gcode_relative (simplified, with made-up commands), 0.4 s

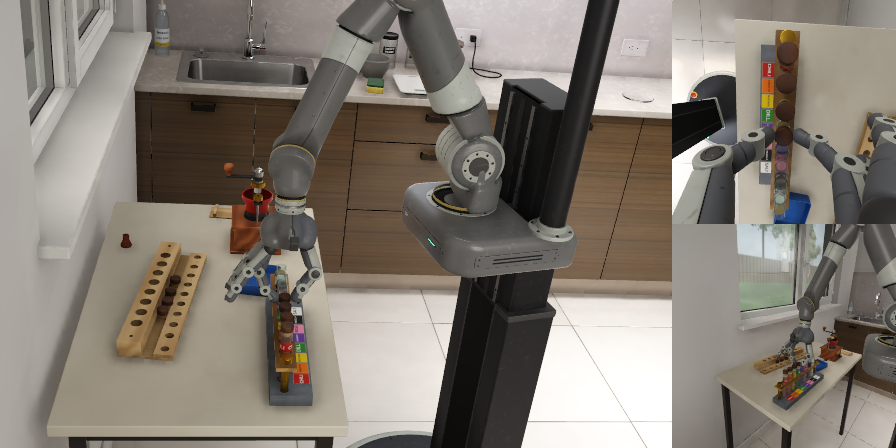R 442 18 164, 4 15 -99, 97 -23 0, 22, tips 0 -24 176, 30 109 168, 0 22 178, -30 110 169. Base. Camera 887 1380 1059, -33 -83 -45, -94 33 9

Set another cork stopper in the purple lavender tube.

G91 G1 X0.3 Y-0.4 Z0.9 A0.0 B0.0 C0.0 S30.7
M100 (thumb) 0.0 -3.1 0.1
M100 (index) 0.0 7.2 -5.6
M100 (middle) 0.0 3.0 0.2
M100 (ring) 0.0 6.1 -4.7
